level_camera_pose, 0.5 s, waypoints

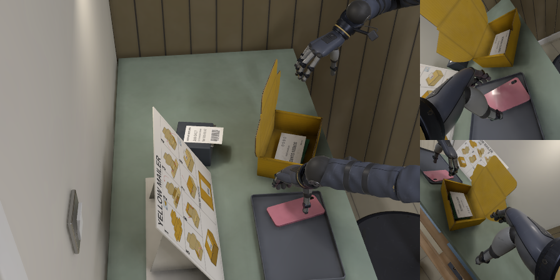R 327 1045 1514, -15 98 -9, -87 -18 -46, 96, tips 15 -12 123, 21 106 124, 4 107 125, -13 107 122, -28 105 102. L 221 1154 1098, -1 100 1, 40 1 -92, 85, tips 15 3 124, 21 -96 126, 4 -97 125, -12 -98 122, -27 -96 106. Base. Camera 2017, -1 65 76, 100 1 0
R582761628485598491413482454096t500500500i500500500m500500500r500500500l500500500 L555788525499600501540501408085t500500500i500500500m500500500r500500500l500500500 B500500500

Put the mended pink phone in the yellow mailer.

R582761629484598492413482453096 L558798524500600501533501406077t500492501i500502500m500503500r500503500l499501500
